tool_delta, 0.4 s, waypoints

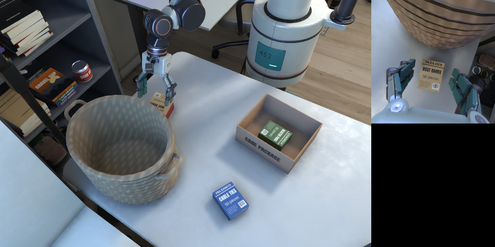R -157 762 666, -15 93 -34, -91 0 41, 94. Camera 1616, -5 81 58, 100 7 0

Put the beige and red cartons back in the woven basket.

R473498574500500499500
